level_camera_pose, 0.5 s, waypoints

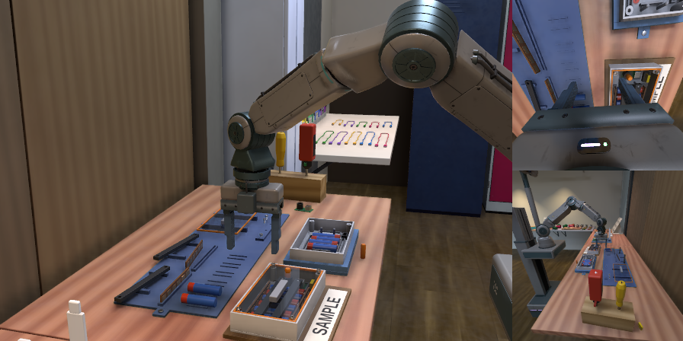R -8 390 988, 1 100 1, 96 0 -28, 78. Base. Camera 470, 0 24 97, 100 0 0
R498597497501600501596500472078 B500500500

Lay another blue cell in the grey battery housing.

R477601478500600500596500472078
